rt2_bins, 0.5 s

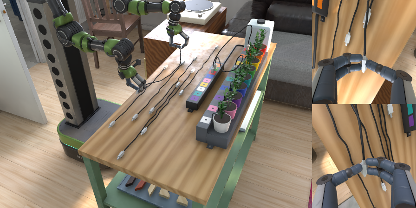R 600 -253 845, 44 10 -89, 88 -26 40, 7, tips 0 -11 128, 12 12 131, -12 12 130. L 603 224 845, 46 -8 -88, -87 -24 -43, 6, tips 0 12 128, 12 -12 131, -12 -12 131. Base. Camera 1248 -1194 1627, -41 68 -61, 88 47 -6

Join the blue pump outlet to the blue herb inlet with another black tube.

0 89 141 188 196 97 76 255 128 128 128 128 128 128 128 128 128 86 90 189 54 104 179 255 128 128 128 128 128 128 128 128 128 128 128 128
